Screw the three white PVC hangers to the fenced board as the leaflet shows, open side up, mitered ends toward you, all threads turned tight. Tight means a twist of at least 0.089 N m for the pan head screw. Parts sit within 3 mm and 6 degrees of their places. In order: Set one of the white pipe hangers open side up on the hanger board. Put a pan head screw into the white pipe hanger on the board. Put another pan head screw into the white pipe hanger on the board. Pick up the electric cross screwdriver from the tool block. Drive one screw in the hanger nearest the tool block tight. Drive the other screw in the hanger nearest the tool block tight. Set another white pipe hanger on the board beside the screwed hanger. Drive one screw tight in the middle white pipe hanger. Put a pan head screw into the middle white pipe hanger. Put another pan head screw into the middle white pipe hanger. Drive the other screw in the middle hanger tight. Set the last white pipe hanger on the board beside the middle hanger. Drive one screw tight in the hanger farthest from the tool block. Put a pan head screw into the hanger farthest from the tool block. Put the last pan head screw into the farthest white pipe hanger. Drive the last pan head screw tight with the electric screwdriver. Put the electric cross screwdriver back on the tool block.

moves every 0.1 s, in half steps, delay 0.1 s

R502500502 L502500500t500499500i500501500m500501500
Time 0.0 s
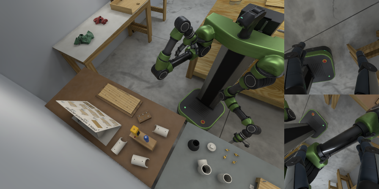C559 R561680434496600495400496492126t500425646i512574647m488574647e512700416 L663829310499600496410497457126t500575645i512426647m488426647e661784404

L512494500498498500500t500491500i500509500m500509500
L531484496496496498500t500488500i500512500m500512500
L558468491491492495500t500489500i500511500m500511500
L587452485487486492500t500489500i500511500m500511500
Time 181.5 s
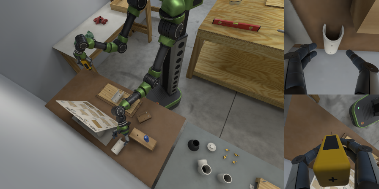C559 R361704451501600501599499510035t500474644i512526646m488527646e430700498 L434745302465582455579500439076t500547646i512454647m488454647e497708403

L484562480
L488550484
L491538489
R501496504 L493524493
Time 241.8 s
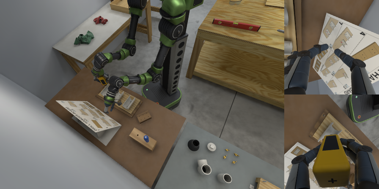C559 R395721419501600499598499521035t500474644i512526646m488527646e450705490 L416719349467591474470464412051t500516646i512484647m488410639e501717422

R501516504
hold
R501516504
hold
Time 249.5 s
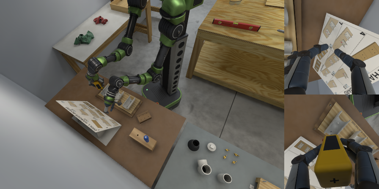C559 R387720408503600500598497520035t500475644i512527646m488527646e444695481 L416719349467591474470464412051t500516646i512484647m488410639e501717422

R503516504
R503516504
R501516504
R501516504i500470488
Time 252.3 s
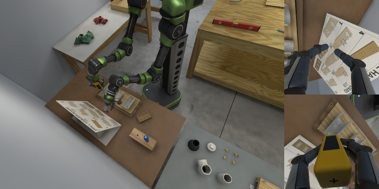C559 R387721408503600500596497527035t500475644i512527646m488527646e444696481 L416716350467591474470464412051t500516646i512484647m488410639e501717422

R503486506 L528410546
R503478504 L525424539
R501466504 L517450528
R502454502
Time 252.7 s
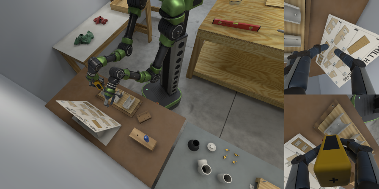C559 R387720408503600501595497530035t500475644i512527646m488527646e444697482 L420704356467591473470463412051t500516646i512484647m488410639e499717422

R500434502
R500420502
R500420502
R502432502
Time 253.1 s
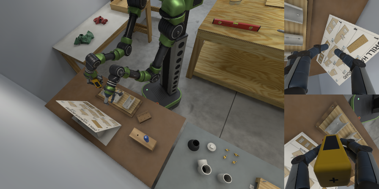C559 R387711408503600500595497530035t500475644i512527646m488527646e443694480 L421702357467591474470464412051t500516646i512484647m488410639e498716422

R502454502
hold
hold
R501494504
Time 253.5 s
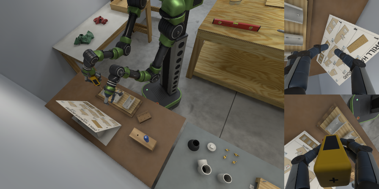C559 R387704408503600500595497530035t500475644i512527646m488527646e441691477 L421702357467591474470464412051t500516646i512484647m488410639e498716422

hold
hold
B500501501
B500507509
B500518524
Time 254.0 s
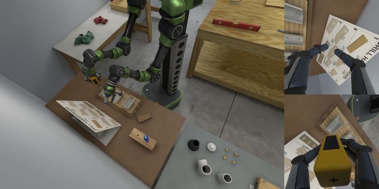C559 R388704407503600500595497530035t500475644i512527646m488527646e441690477 L421702357467591474470464412051t500516646i512484647m488410639e498716422

L504498499 B500531541
B500542556
B500549566
B499553572
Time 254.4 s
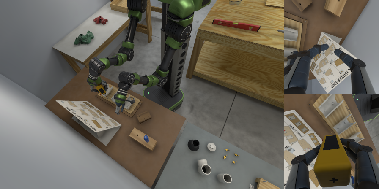C559 R402704386504600500592497540035t500475644i512527646m488527646e450690459 L441701339471591470479463409051t500516646i512484647m488410639e512716410

B499554571
B499550567
B499542557
B499531544
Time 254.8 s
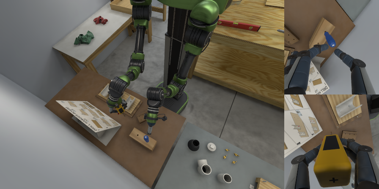C559 R445704340503600502581497559035t500475644i512527646m488527646e471691427 L493702303477591465500464407051t500516646i512484647m488410639e542716391

Rt500531487 B500519526
hold
hold
hold
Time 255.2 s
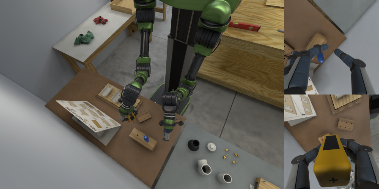C559 R459704330502600502577497564035t500474644i512526646m488527646e482691415 L509702296479591463506464407051t500516646i512484647m488410639e555716386

hold
hold
hold
hold
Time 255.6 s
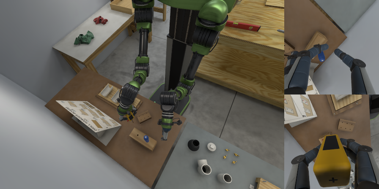C559 R458704331503600502577497564035t500474644i512526646m488527646e481690415 L507702297480591463506464407051t500516646i512484647m488410639e555716386

L499498504
hold
hold
hold
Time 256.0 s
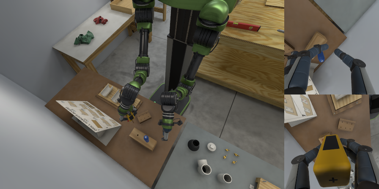C559 R458704331503600502577497564035t500474644i512526646m488527646e482691415 L508702297480591463506464407051t500516646i512484647m488410639e555716386

hold
R510490483500494500500
R519484462498486500500
R531474429498476500500
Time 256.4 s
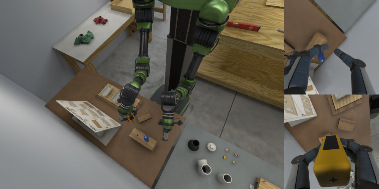C559 R459704330503600502576497565035t500474644i512526646m488527646e482690415 L508702297480591463506464407051t500516646i512484647m488410639e555716386

R542468407496468499500
R542468405496468499500
R539474418496470499500
R527486443496478499500
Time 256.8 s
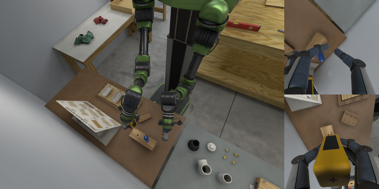C559 R464700316503600501565497576035t500474644i512526646m488527646e483681408 L508702297480591463506464407051t500516646i512484647m488410639e555716386

R519498464
R508508481498492500500
R503512492
hold
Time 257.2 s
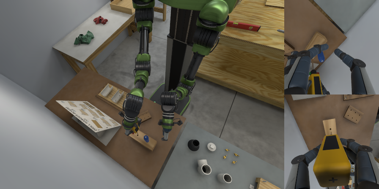C559 R467700309503600501559498581035t500474644i512526646m488527646e484674404 L508702297480591463506464407051t500516646i512484647m488410639e555716386

hold
hold
hold
hold
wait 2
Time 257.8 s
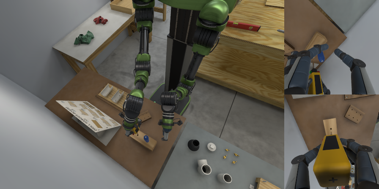C559 R467701309503600501558498581035t500474644i512526646m488527646e484674404 L508702297480591463506464407051t500516646i512484647m488410639e555716386

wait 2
R501496504
hold
R499498504
R497508508
R493522509500498502500
R491536511500496502500
R489544511
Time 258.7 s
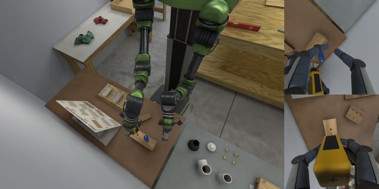C559 R467703309503600501558498581035t500474644i512526646m488527646e484675405 L508702297480591463506464407051t500516646i512484647m488410639e555716386

R493542509
R495534505
R499532504
R499534504
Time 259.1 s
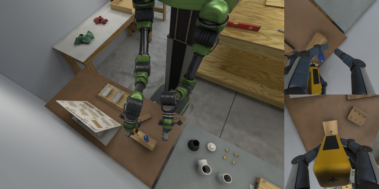C559 R465710310502600501557498582035t500474644i512526646m488527646e484679407 L508702297480591463506464407051t500516646i512484647m488410639e555716386

R499546504
R499556504
R499560504
R499554504
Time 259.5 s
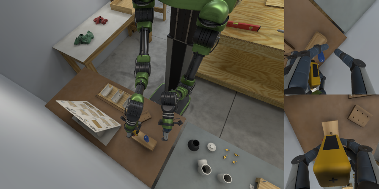C559 R465718310502600501557498582035t500474644i512526646m488527646e484681408 L508702297480591463506464407051t500516646i512484647m488410639e555716386

R499540504
R499528504
R501516504
hold
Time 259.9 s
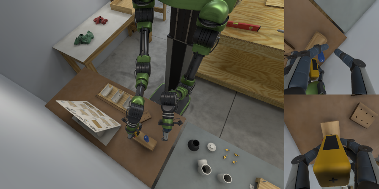C559 R465724310502600501557498582035t500474644i512526646m488527646e484683409 L508702297480591463506464407051t500516646i512484647m488410639e555716386

hold
R499498504
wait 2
R499498504t500518494i500483494m500484495 Lt500522500i500479500m500546510
Rt500502500i500498500m500498500 Lt500531500i500471500m500542509
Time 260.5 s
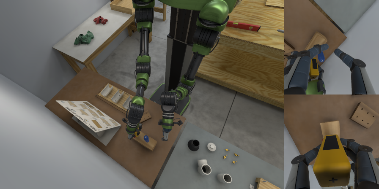C559 R465726310502600501557498582035t500474644i512526646m488527646e484683410 L508702297480591463506464407051t500516646i512484647m488410639e555716386

Rt500499500i500501500m500501500 Li500474499m500531504
Rt500498500i500502500m500503500 Lm500512498
Rt500497500i500503500m500503500
Rt500493500i500507500m500507500 Li500498500
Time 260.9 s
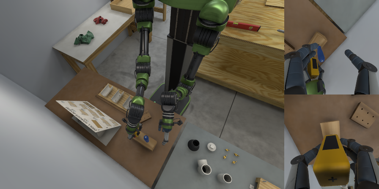C559 R465726310502600501557498582040t500472644i512529646m488529647e484683410 L508702297480591463506464407074t500545646i512456647m488452647e555716386

Rt500490500i500509500m500508500 Lt500501500
Rt500492501
hold
hold
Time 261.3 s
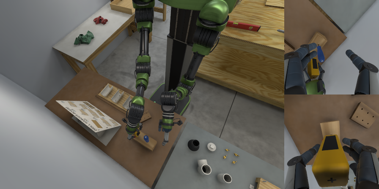C559 R465726310502600501557498582054t500464645i512535646m488535647e484683409 L508702297480591463506464407075t500547646i512454647m488454646e555716386

R499492504 L503498504
R499482504 L513498508
R499466504 L525498511
R499448504i500500501 L540498515
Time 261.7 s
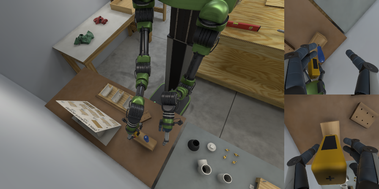C559 R465725310502600501557498582060t500461645i512538646m488538647e484683409 L509702297480591463506464407075t500547646i512454647m488454646e556716386

R502424502 L550496518
R502394502 L556498521
R507374511 L558498521
R516372530 L558498521
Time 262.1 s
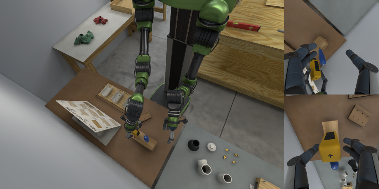C559 R465716310502600501557498582060t500461645i512538647m488538647e484681408 L515702299479591463506464407075t500547646i512454647m488454646e559718388

R530390552 L558498521
R541424572 L558498521
R545456578 L558498521
R539476572 L552498519
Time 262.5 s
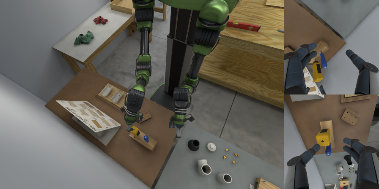C559 R469698315502600500557499582060t500461645i512538647m488538647e485680407 L524702301479591463506464407075t500547646i512454647m488454646e564720391

R531488554 L544498518
R518494535 L534498514
L525498511
hold
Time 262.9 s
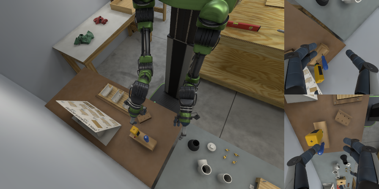C559 R475695325502600500557499582060t500461645i512538647m488538647e488686411 L532702304479591463506464407075t500547646i512454647m488454646e567721394

hold
hold
hold
hold
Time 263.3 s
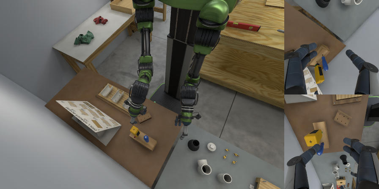C559 R475695325502600501557498582060t500461645i512538647m488538647e488686411 L534702304480591463506464407075t500547646i512454647m488454646e568721394

hold
hold
hold
hold
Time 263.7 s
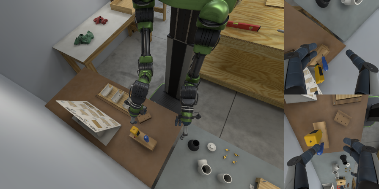C559 R475695325502600501557498582060t500461645i512538647m488538647e488686411 L534702304480591463506464407075t500547646i512454647m488454646e568721394

hold
hold
hold
hold
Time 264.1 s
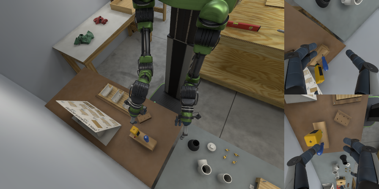C559 R475695325502600501557498582060t500461645i512538647m488538647e488686411 L534702304480591463506464407075t500547646i512454647m488454646e568721394

done
